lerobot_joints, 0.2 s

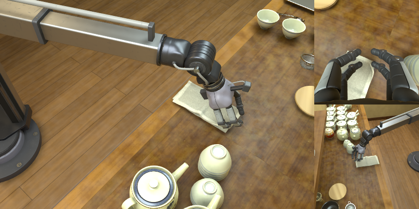R joints -68 311 311 1 -58 88, 514 1141 49, 19 49 -85, 94 -35 0, 21, tips 18 -20 146, 18 18 146, -18 19 146, -18 -19 146. Torso joints 788. Camera 1017 854 791, -61 6 -79, 9 100 1
{"j1.pos": -67.7, "j2.pos": 310.9, "j3.pos": 310.9, "j4.pos": 1.1, "j5.pos": -58.1, "j6.pos": 88.0, "grip.pos": 17, "thumb_x.pos": 18.4, "thumb_y.pos": -19.5, "thumb_z.pos": 146.1, "index_x.pos": 18.4, "index_y.pos": 17.9, "index_z.pos": 146.0, "middle_x.pos": -18.4, "middle_y.pos": 19.4, "middle_z.pos": 146.2, "ring_x.pos": -18.4, "ring_y.pos": -19.0, "ring_z.pos": 145.8, "t1.pos": 787.7}

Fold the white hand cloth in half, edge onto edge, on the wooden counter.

{"j1.pos": -67.7, "j2.pos": 310.8, "j3.pos": 310.8, "j4.pos": 1.1, "j5.pos": -58.1, "j6.pos": 88.0, "grip.pos": 20, "thumb_x.pos": 18.4, "thumb_y.pos": -21.5, "thumb_z.pos": 146.2, "index_x.pos": 18.4, "index_y.pos": 20.7, "index_z.pos": 147.0, "middle_x.pos": -18.4, "middle_y.pos": 20.8, "middle_z.pos": 146.4, "ring_x.pos": -18.4, "ring_y.pos": -21.0, "ring_z.pos": 146.9, "t1.pos": 787.7}
